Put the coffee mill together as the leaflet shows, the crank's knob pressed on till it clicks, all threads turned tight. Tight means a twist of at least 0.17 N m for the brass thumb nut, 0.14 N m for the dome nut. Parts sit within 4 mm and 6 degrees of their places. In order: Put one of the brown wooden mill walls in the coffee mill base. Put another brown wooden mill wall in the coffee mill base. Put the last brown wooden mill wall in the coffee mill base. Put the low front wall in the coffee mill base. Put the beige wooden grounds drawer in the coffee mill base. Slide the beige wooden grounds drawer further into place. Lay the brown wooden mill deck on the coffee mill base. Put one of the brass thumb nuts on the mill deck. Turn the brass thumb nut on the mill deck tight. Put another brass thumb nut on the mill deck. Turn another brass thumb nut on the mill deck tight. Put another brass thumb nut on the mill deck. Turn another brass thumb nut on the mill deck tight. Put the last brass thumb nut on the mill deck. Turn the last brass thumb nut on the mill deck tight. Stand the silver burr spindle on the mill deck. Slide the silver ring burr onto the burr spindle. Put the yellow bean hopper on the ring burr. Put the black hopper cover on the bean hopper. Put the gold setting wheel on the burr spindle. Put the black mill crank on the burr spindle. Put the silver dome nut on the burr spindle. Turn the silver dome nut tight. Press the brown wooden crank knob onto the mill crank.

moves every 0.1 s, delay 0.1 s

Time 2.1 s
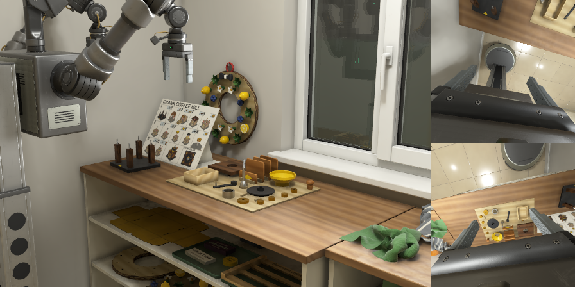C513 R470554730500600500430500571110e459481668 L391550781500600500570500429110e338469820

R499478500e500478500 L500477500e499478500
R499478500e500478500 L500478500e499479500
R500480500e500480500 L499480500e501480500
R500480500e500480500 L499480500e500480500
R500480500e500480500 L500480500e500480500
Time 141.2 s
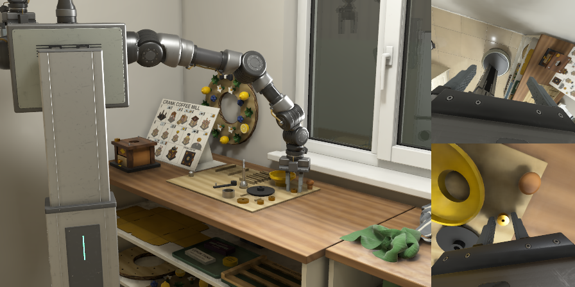C513 R576664750500600500595500470023e533546752 L320529770500600500571500570110e275454724

hold
hold
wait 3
R500496500
R500491500
R498480502500499500500
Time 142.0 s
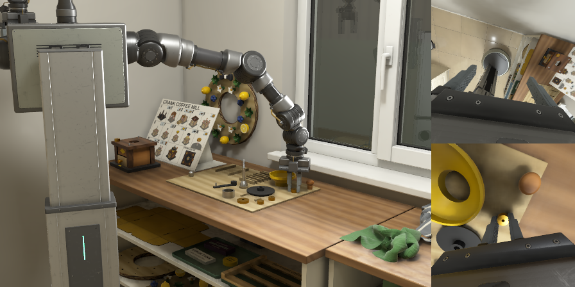C513 R577663750500600500596500470022e534544752 L320529770500600500571500570110e275454724

R492472505500497500500
R483469511500494500500e509452481 Le500500500
R473471518500489501500
R465473527499484500500
R459479534500482500500
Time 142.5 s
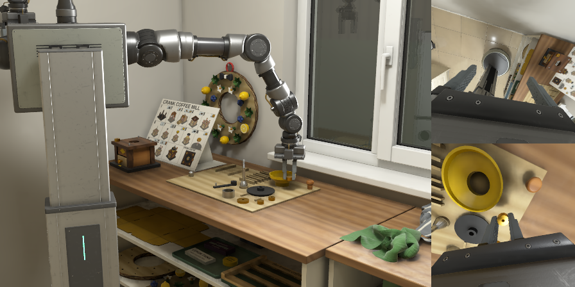C513 R570651754500600500598500479022e537526746 L320529770500600500571500570110e275454725

R455486536500482501500
R453489536499481501500
R453491536499480500500
R453491536500480500500
R450491538500479501500
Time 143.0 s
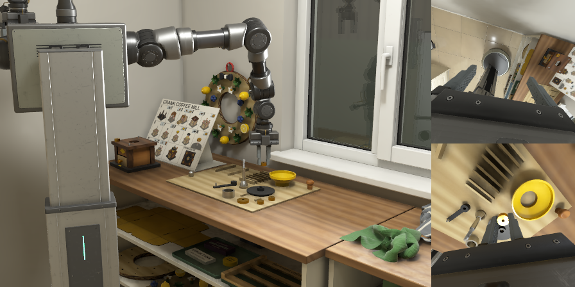C513 R546643772500600500599500514022e537517744 L320529770500600500571500571110e275454724

R446490541500477501500
R445490542500477500500
R444490543500477500500
R445490542500477500500
R445491541500477500500
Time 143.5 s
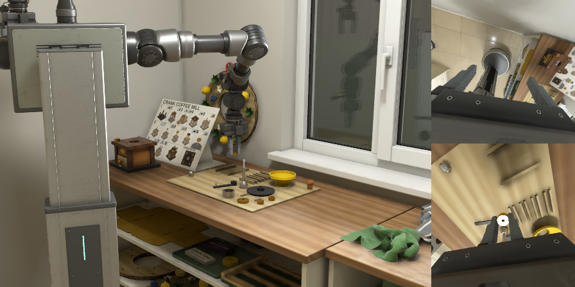C513 R514637796500600500582500557022e534529755 L320529770500600500571500571110e275454724

R444491542500476500500
R445491542500477500500e476532544
R444491543500477500500e470526549
R444492543500477500500e464516553
R444493542499476500500e460505554
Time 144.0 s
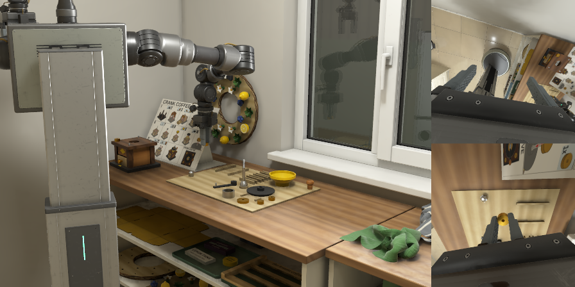C513 R484632818499600500551500586022e520544778 L320529770500600500571500570110e275454724

R445493542500476500500e456492554
R443493542501476500500e451487552
R444494543501477500500e446482549
R444495543500477500500e440480546
R444495543501476500500e438485540
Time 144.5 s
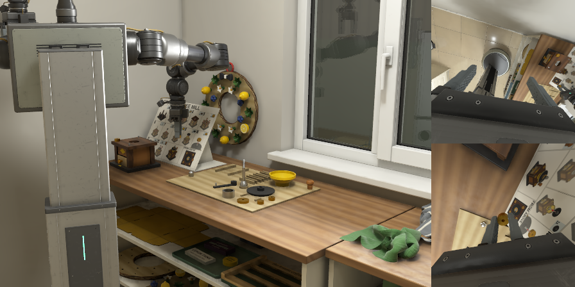C513 R454629839500600500509501600022e492537805 L320529770500600500571500571110e275454725

R444496543501476500500e434494534
R444498542500477500500e428494528
R449498539501479500500e429491521
R454498535501480500500e431497514
R461499529501483500500
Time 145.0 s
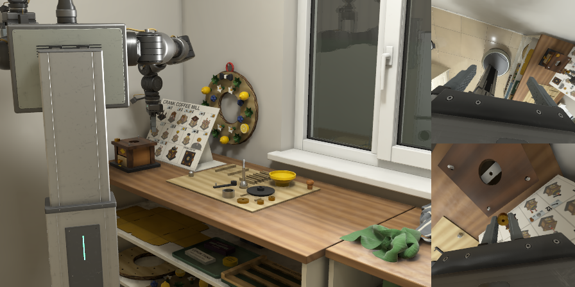C513 R425627861500600500467500594022e454533817 L320529770500600500571500571110e275454725

R470501522500487500500
R480501516500491500500
R488500510501495500500
R495500504
hold
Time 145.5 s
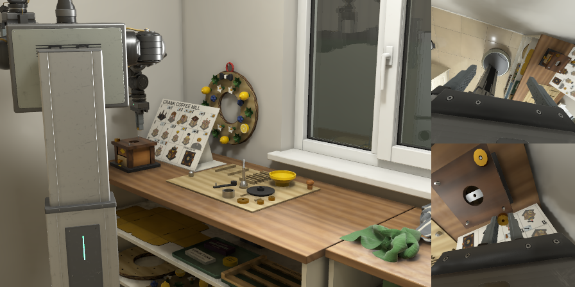C513 R412627870500600500450500587022e435536817 L320529770500600500571500570110e275454725

hold
hold
R500500500
hold
hold
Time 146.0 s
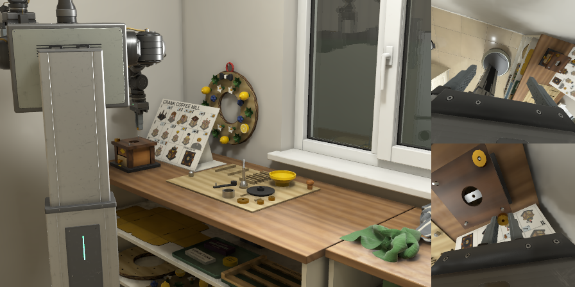C513 R412628870500600500450500587022e435536817 L320529770500600500571500570110e275454725

hold
R499503499
R498507498
R497511498
R496513499
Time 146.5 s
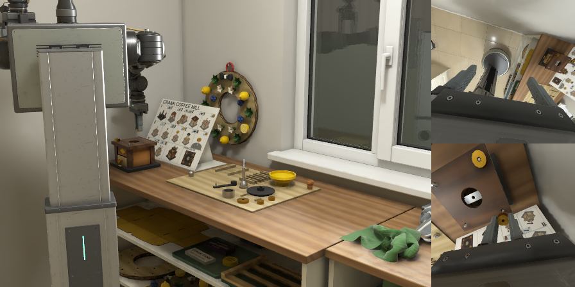C513 R411630870500600500450500587022e434538817 L320529770500600500571500570110e275454724

R497512499
R499510499
R500507500
R500504500
hold
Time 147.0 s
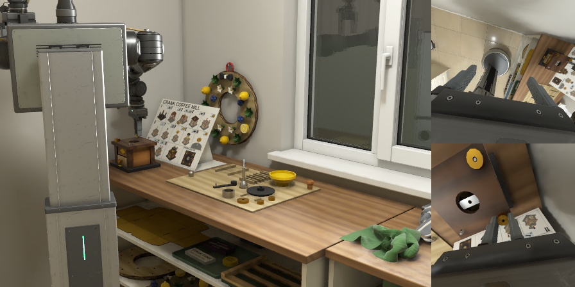C513 R411635869500600500450500587022e432541816 L320529770500600500571500570110e275454724

hold
hold
R500503499
R500505500500504500500
R500504500500524500500
R500502500500546501500
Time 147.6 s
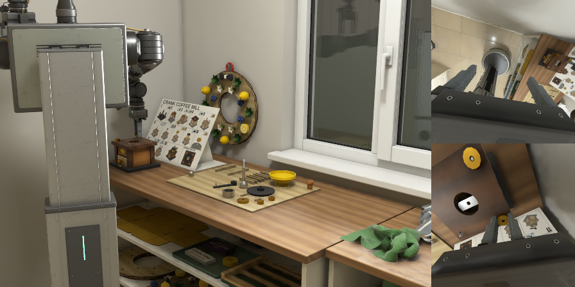C513 R411636869500600500456500590022e431543815 L320529770500600500571500570110e275454725

R500502500500558501500
R500502500500560500500e491508497
R500502500500560500500e494504498
R500502500500561500500e498501499
R500502500500561500500e499501499
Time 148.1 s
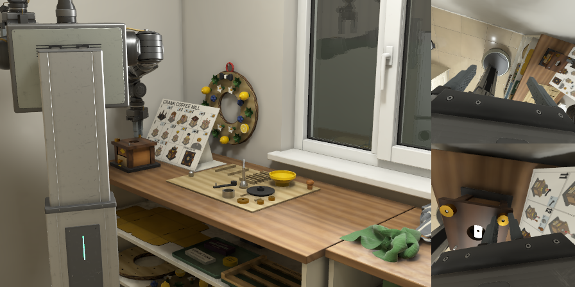C513 R411636869500600500565500576022e427546814 L320529770500600500571500571110e275454725

R500502500500560500500e499502498
R501502499500560500500e499503499
R501502499500561500500e501502500
R501502499500561500500e502501500
R501502499500561500500e502501500
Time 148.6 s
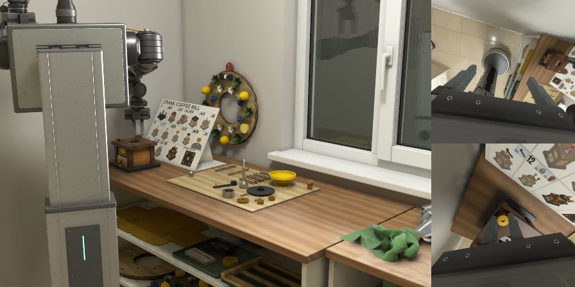C513 R411636869500600500597500476022e427546814 L320529770500600500571500570110e275454724

R501502499500561500500e501501500
R500502499500560500500e502501500
R500502499500560500500e502500500
R500502499500560500500e501501500
R500502499500560500500e501501500
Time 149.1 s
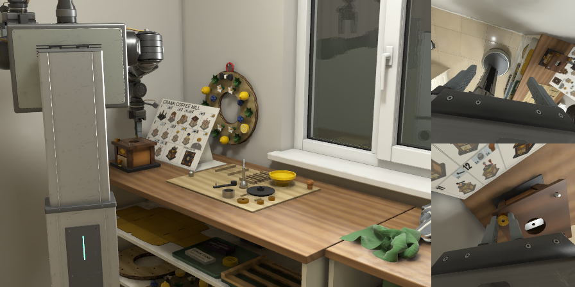C513 R411636869500600500523500403022e428546814 L320529770500600500571500571110e275454724

R500502499500561500500e501501500
R500502499500560500500e502501500
R500502499500560500500e502501500
R500502499500561500500e500502500
R500502499500560500500e499502499
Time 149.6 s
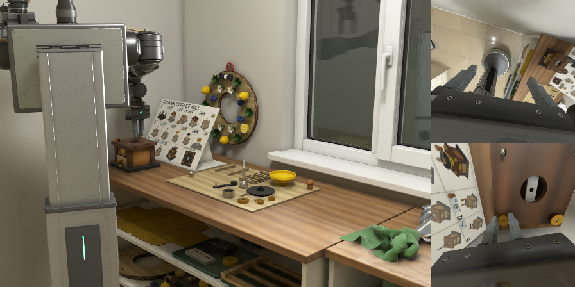C513 R411636869500600500430500428022e428546814 L320529770500600500571500570110e275454724

R500502499500560500500e499502499
R500502499500560500500e500501500
R500501499500556500500
R500501499500552500511e490506497
R500502499500539500500e491505497
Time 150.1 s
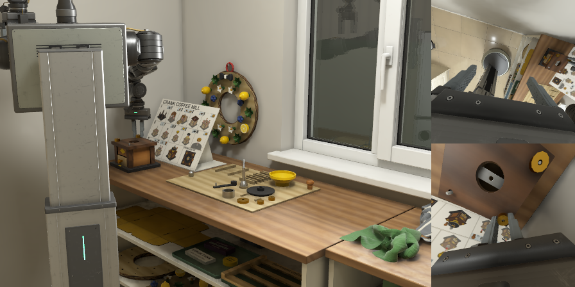C513 R411636869500600500406500535022e426548813 L320529770500600500571500570110e275454724

R500501499500518500500
hold
hold
R500500501500485500500
R500500501500462500500
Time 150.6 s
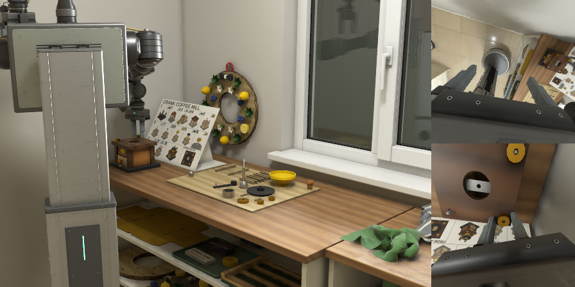C513 R411637869500600500409500542033e425548813 L320529770500600500571500570110e275454725

R500500500500447500500
R500499499500443500500
R501500500500442500500
R500500500500441500500e509487504
R500500500500442500500
